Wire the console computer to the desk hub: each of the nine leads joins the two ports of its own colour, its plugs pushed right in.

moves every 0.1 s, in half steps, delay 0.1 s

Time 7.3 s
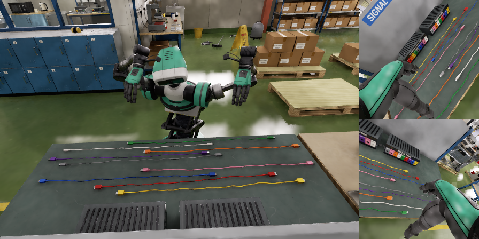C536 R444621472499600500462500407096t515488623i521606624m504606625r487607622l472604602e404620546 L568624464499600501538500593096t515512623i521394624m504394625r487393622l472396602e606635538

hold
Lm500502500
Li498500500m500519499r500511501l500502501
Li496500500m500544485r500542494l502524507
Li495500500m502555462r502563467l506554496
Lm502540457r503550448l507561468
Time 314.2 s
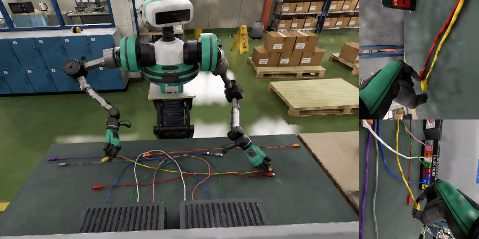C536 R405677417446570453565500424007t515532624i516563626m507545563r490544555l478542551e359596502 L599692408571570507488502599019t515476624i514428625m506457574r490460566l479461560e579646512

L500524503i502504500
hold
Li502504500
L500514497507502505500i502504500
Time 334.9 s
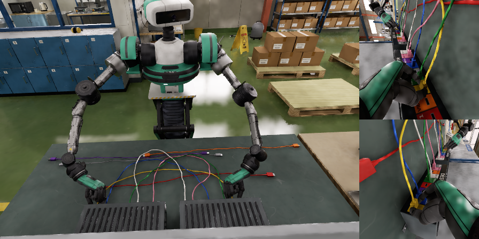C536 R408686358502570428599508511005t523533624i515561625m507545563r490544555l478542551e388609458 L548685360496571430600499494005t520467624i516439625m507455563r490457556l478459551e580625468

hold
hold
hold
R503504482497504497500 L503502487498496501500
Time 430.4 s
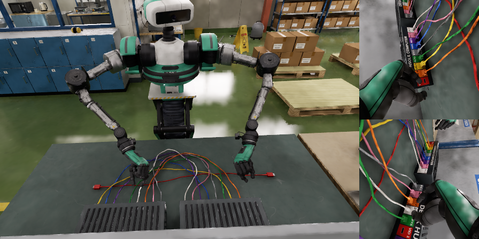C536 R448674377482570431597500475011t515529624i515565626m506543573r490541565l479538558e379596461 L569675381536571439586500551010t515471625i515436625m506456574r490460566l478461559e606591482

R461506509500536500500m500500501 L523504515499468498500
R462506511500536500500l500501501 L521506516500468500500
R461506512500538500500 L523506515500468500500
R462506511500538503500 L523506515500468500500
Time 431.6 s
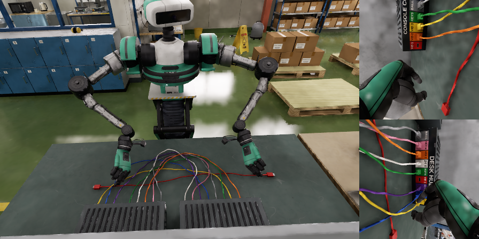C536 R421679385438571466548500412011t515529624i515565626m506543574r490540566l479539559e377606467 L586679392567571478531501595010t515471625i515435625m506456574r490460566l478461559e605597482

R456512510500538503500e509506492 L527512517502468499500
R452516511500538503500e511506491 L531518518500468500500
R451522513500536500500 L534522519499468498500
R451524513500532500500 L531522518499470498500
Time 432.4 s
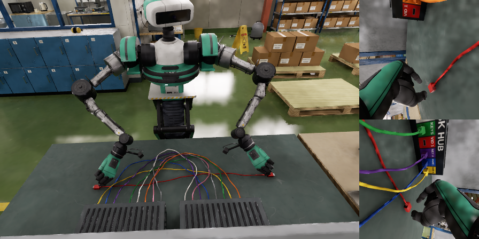C536 R403687390429571496505500400011t515529624i515565626m506543574r490540566l479539559e379610467 L597686400570571505492501600010t515471625i515435625m506456574r490460566l478461559e602601478

hold
hold
Rt500496500i500504500 Lt500504500i500496500
Rt500493500i500507500 Lt500507500i500493500
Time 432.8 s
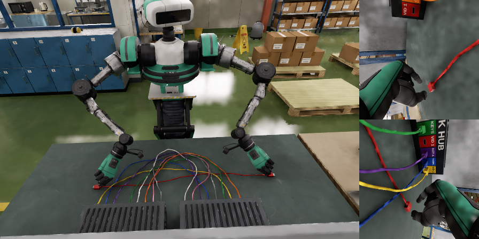C536 R403687391429571496505500400011t515528624i515565626m506543574r490540566l479539559e379610467 L597686400570571505492500600011t515471625i515435625m506456574r490460566l478461559e602601478

hold
R500498500500502500500 L500498500
hold
hold
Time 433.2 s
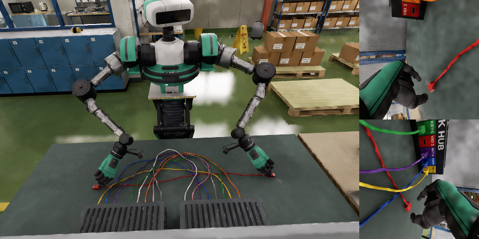C536 R403686390429571496505500400021t515522624i515572626m506543574r490540566l479539559e380610466 L597686400570571505492500600021t515478625i515429625m506456574r490460566l478461559e602601478

R496506498 L503504500500502500500
R486518493 L507518499502508499500
R479528491501500502500 L513530500503512500500
R482532491 L513532500501512502500
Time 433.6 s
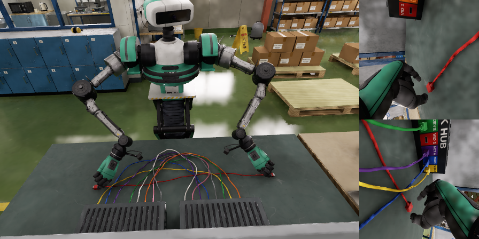C536 R401689389429571497505500400021t515522624i515572626m506543574r490540566l479539559e380611466 L598689400571570503496500600021t515478625i515429625m506456574r490460566l478461559e602602478

R488530495500502500500 L510530499500510500500
R495524497 L503526500
R497518500 L500518500
hold
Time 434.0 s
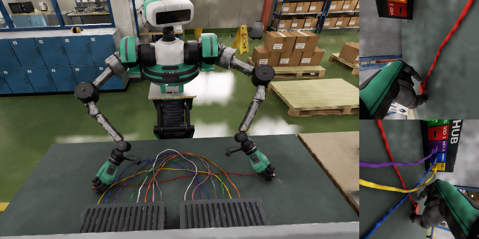C536 R399695388429570497504500400021t515522624i515572625m506543574r490540566l479539559e382614466 L600695399571570499501500600021t515478625i515429625m506456574r490460566l478461559e601604478

Li500499500
Li500499500
hold
Rt501505500i500495500 Lt501494500i500504500
R498502501502498499500t501506500 L498502501501504502500
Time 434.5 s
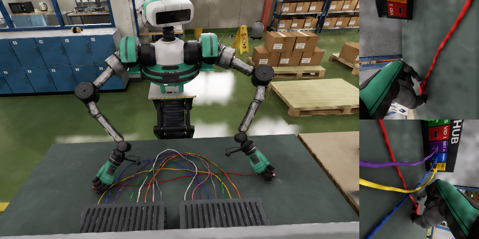C536 R399695388429570497504500400020t514522624i515572626m506543574r490540566l479539559e382614466 L600695399571570499501500600020t514478625i514429625m506456574r490460566l478461559e601604478

R500500503502496499500i501494500 L497500503501508502500t501494500i501505500
Rt501505500i501493500 L497500503500506500500t501494500i501505500
R501500502500498500500t501504500i501493500 L497500503500504500500t501495500i501505500
Rt501504500i501492499 Lt500495500i500505500
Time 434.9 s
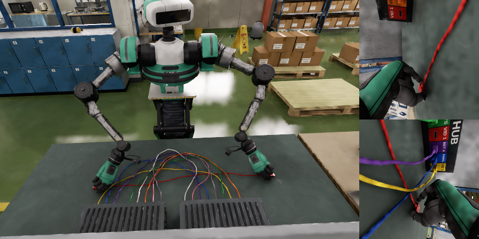C536 R399695389429571496506500400012t515528624i515567626m506543574r490540566l479539559e381614467 L599695399571570497505500600011t515471625i515432626m506457574r490460566l478461559e602604479

Rt500504500i501492499 Lt500495500i500506500
Rt500499500i500496500 Lt500495500i500506500
Rt501505498i501493498m500500499 Lt501495498i501506498
Rt501512496i502488496m500500497r500500497l500500497 Lt502490496i502511496m500500497r500500497l501500498
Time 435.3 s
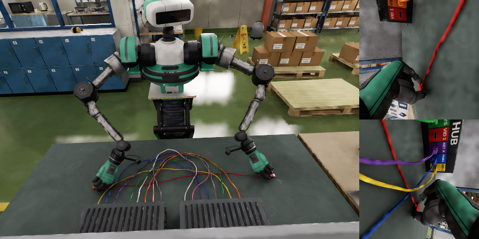C536 R399695389429571496506500400009t515529625i515563626m506543574r490540566l479539559e381614467 L599694399571571496506500600007t515468625i515435626m506457574r490460566l478461559e602604480

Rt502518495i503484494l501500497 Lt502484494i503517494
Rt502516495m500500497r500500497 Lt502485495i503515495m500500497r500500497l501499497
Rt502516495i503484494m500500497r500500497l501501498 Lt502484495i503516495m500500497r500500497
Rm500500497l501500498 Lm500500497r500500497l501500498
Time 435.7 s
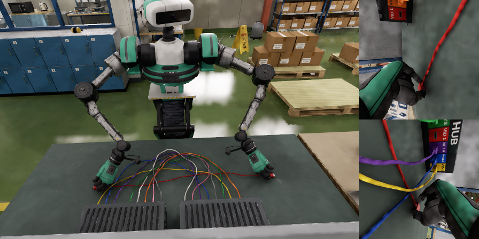C536 R399695389429571496506500400007t515531624i516562625m506544571r490540563l479539556e381614467 L599694399571571496506500600006t515467624i516436625m506456571r490460563l479460556e602604480

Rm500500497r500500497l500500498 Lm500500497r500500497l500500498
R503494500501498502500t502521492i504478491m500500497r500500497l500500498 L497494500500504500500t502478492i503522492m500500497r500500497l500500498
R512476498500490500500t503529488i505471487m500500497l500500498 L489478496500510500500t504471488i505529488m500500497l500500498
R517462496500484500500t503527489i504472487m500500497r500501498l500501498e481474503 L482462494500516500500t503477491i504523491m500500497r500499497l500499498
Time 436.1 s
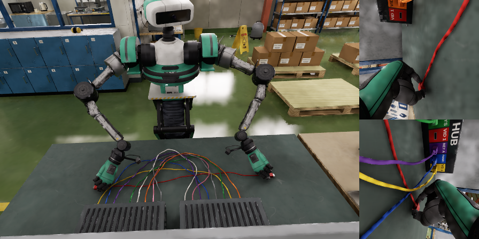C536 R400693388429570494509500400006t514532624i518562625m506544566r490540559l479540553e380613467 L598693399571571494509500600005t515467624i515437625m506456567r490460559l479460554e603603481

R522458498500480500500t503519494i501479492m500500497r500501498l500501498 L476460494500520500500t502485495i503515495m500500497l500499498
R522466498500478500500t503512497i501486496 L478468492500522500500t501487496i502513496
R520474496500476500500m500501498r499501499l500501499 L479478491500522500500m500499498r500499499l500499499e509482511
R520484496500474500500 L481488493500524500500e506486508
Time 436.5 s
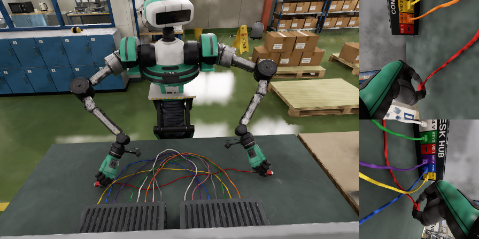C536 R404686387431570484523500403007t515531624i515561626m507544564r491541557l479541551e377609468 L594686397569571484522500597006t515467624i516436625m506456564r490459557l478459552e606600484

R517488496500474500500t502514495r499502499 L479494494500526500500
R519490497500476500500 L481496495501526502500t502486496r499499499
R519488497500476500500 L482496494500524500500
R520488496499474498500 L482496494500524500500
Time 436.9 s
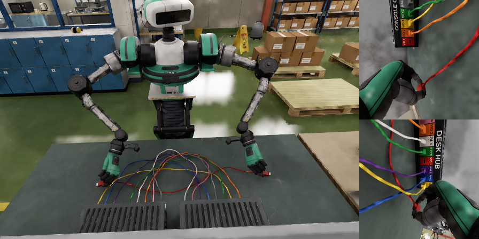C536 R409683386435570470543500410007t515531624i516561626m507545563r490542556l478541551e374606471 L589685395565570470542499591006t515467624i515437625m506455563r490458556l478458551e607597486

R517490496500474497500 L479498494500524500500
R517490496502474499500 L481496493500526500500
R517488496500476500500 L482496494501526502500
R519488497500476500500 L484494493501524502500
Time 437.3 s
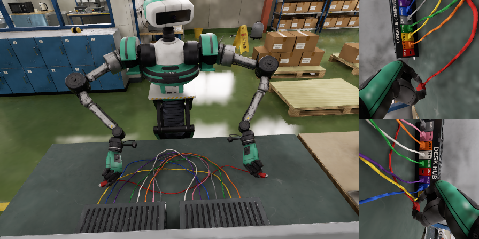C536 R413681385442570460557500418007t515531624i516561626m507545563r490542556l478541551e372604473 L585684393559570460556499583006t515467624i515437625m506455563r490458556l478458551e608597488

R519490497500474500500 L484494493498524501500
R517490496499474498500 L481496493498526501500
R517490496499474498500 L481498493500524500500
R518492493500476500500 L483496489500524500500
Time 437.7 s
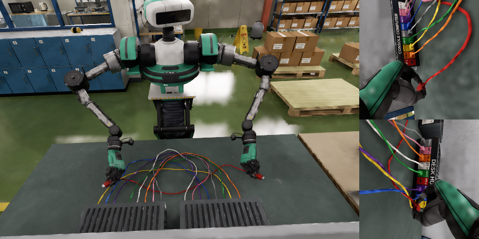C536 R418679383452570448573500432007t515531624i516561626m507545563r490542556l478541551e370601475 L580683391549571449572500569006t515467624i515437625m506455563r490458556l478458551e609596489

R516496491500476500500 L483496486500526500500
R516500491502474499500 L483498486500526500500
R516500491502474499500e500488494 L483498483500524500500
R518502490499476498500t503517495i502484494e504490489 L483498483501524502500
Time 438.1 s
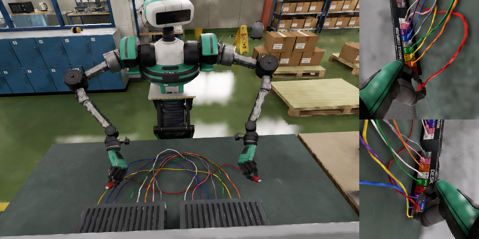C536 R421679381461571441583500445007t515531624i516561626m507545563r490542556l478541551e369600475 L577683388540570442583499556006t515467624i515437625m506455563r490458556l478458551e608596488

R518504490499476498500t503514496i502486495e504494492 L483498480501524502500
R518506490500474500500e505498491 L483500480500524500500
R517504489500474500500 L483500480500524500500
R518504490500474500500t502516496i502486495 L483500480500526500500
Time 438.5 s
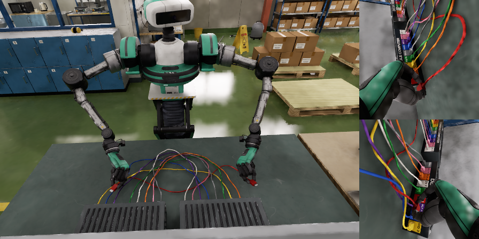C536 R425680379473570434592500462008t516530624i515561625m507545563r490542556l478541551e370599473 L572683383529571435591499541006t515467624i515437625m506455563r490458556l478458551e607597486

R518504490500476500500 L483500480500526500500
R517504489500476500500t501515496i502487496 L482500481500524500500
R517504489502476499500 L483500480501524502500
R515506487502476499500 L484500477501524502500e485522482
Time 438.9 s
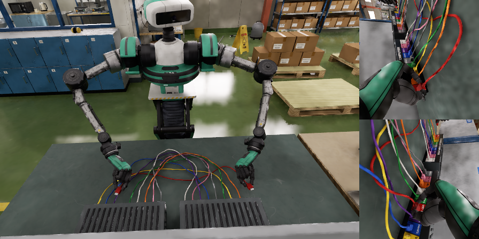C536 R430681376487570430598500481007t516531624i515561626m507545563r490542556l478541551e373597469 L567683378515571431598500520006t515467624i515437625m506455563r490458556l478458551e604601481

R512514480500476500500 L488504473500524500500e479526475
R510520471500478500500 L491510468500522500500
R506526466500482500500 L495512460500518500500
R501524467500486500500 L499516464500514500500
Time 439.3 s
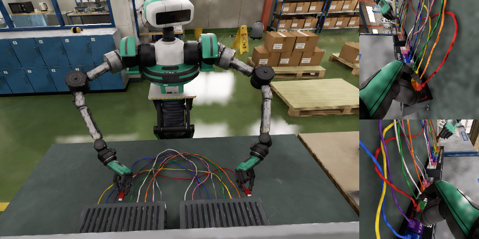C536 R433684371497571429600500496007t515531624i515561626m507545563r490542556l478541551e376598464 L565684372504571430600500506006t515467624i515437625m506455563r490458556l478458551e601605477

R500514482
hold
L501496502
hold
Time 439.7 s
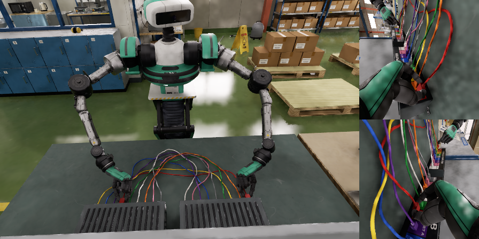C536 R433686368500571429600500501007t515531624i515561626m507545563r490542556l478541551e381601461 L565686369501571429600500501006t515467624i515437625m506455563r490458556l478458551e596608472

hold
hold
R499500498 L497500497506502500500
R499500496 L499500496510502499500
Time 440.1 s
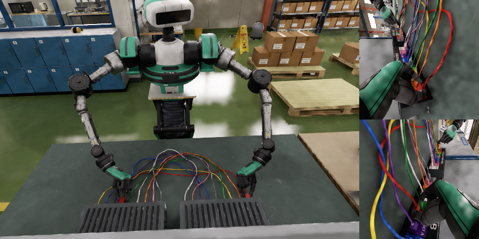C536 R433686368500571429600500501007t515531624i515561626m507545563r490542556l478541551e381601461 L565686369501572430600500501006t515467624i515437625m506455563r490458556l478458551e596608472

R500500494498498501500 L500498494513502500500
R500500494 L500498494513500500500
R499500496501498502500 L500500494513500500500
R498502494501498502500 L500500494513502500500
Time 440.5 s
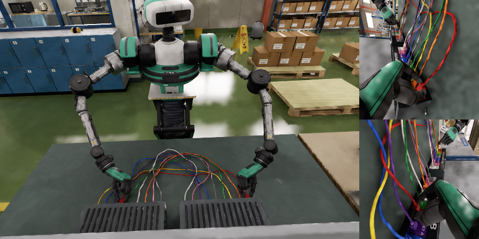C536 R433687367501570429600501502007t515531624i515561626m507545563r490542556l478541551e381602461 L565686368500577436600500500006t515467624i515437625m506455563r490458556l478458551e594606468

R499500493 L499500496513502500500
R500500494500498500500 L500498494513502500500
R500500494 L500500494511502501500
R499500496 L500498494510500499500
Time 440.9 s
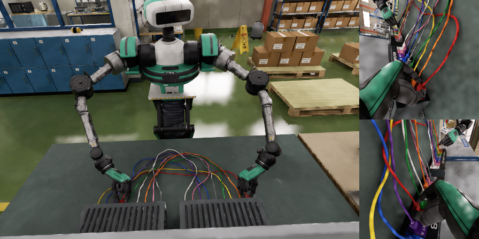C536 R432687365501571429600501503007t515531624i515561626m507545563r490542556l478541551e383602459 L565686366499583444600500498006t515467624i515437625m506455563r490458556l478458551e589606463

L500498497507500499500
hold
hold
R502500499498496504500 L500500500500496503500
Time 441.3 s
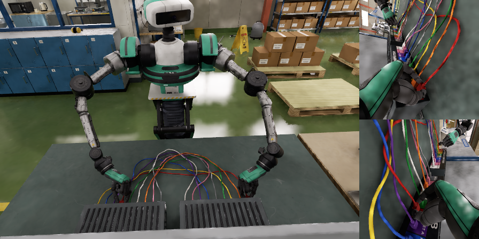C536 R432687365501571429600501503007t515531624i515561626m507545563r490542556l478541551e383602459 L565686366499585447600500498006t515467624i515437625m506455563r490458556l478458551e587605462

R500500497498494507500 L500500497502494506500
R499498493 L500498497502494506500
R498498491 L500498497502496506500
R501500492 L502498496
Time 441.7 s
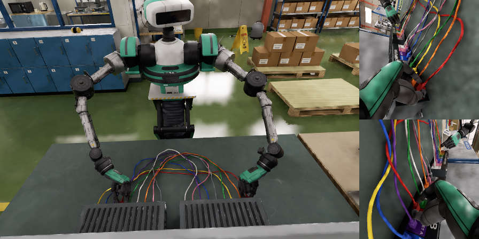C536 R432687364501570429600505506007t515531624i515561626m507545563r490542556l478541551e384601458 L565686366498585448600503501006t515467624i515437625m506455563r490458556l478458551e587606461

R501500492 L501500492
R501500492 L499500490500498500500
R499500490 L499500490
R499500490t501515495i503484494 L499498490t502484495i502514496r500499500
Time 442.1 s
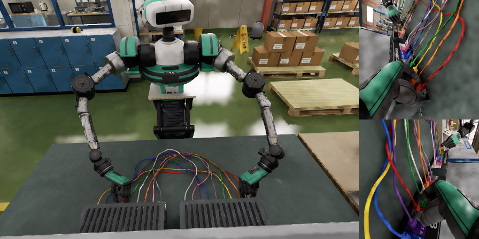C536 R433687362501570429600505506007t516531624i515561626m507545563r490542556l478541551e386602457 L565686364498586449600504503006t516467624i516437625m506455563r490458556l478458551e584607460

R499500490t501518494i503481493 L500498487t502481493i503517494
R498500491t501521492i504479491 L500500487t502478492i503520493
Rt501525491i504476490 L500500487t501475490i503523491
Rt502527489i505474488 L500500487t501473488i503525489
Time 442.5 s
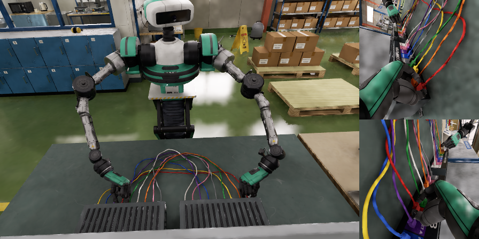C536 R432687362501570429600504506007t516531624i517561625m507545563r490542556l478541551e386602456 L565686364497586449600504502006t517467624i517437625m506455563r490457556l478458551e583608459

Rt502530487i502471486 Lt502470486i504528487
Rt503529488
Lt500471487
hold
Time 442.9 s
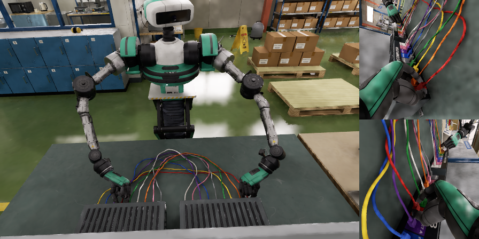C536 R432687362501570429600504506006t516531624i516561625m507545563r490542556l478541551e386602456 L565686363497586449600504502005t518466624i518437625m506455563r490457556l478458551e582608458

hold
hold
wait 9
R498500491500498503500t503532486i505470486 L498498488499502496500t501469486i503530486
R497498490500496506500t503533485i506469485 L500496487498502491500t501467485i503531485
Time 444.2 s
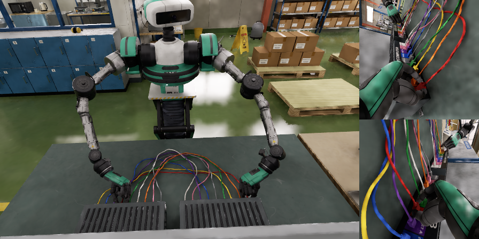C536 R433687362501570429600504506006t516531624i516561625m507545563r490542556l478541551e386602456 L565686363497586449600504502005t518466624i518437625m506455563r490457556l478458551e582608458

Ri505468484 L501496486497502500500t502467484
R497500490498498504500i506468484 L504496483499502511500
R497502490498496504500 L503498485501502510500
R498502488501496504500 L500500484498502501500
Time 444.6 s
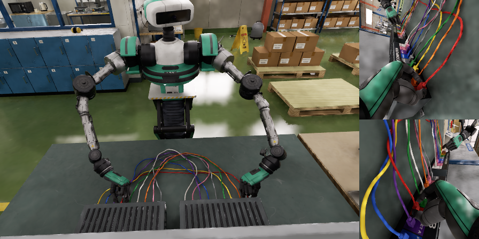C536 R432687362501570428599508509006t516531624i516561625m507545563r490542556l478541551e387601455 L566685363494586449600506499005t518466624i517437625m506455563r490457556l478458551e578609456

R498500488501498504500 L497500484499502490500
L496500485499500483500i504532485
L498502486498498491500
L500502487497498503500
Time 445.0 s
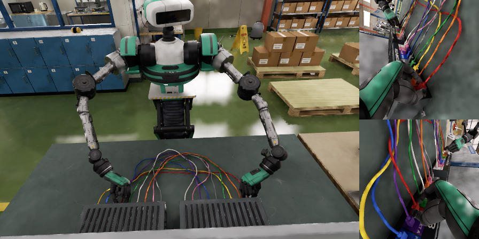C536 R432686361501570429599510511006t517532624i515561625m507545563r490542556l478541551e388600454 L565685363498586449600500497005t519466624i517437625m506455563r490457556l478458551e579608456

hold
R498502491
hold
R498502491498500501500
